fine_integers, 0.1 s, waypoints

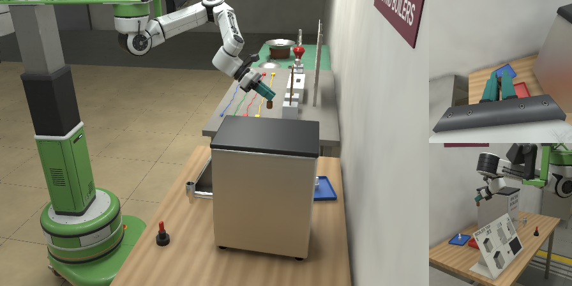R 886 -128 389, 80 -18 -57, -22 -98 0, 12. Base. Camera 886 -1541 888, -14 89 -44, 99 14 -3
88628,-12820,38871,26781,-2921,14073,1167,0,0,0

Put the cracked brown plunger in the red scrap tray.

88711,-12833,38770,26752,-2979,14091,0,3005,2485,93
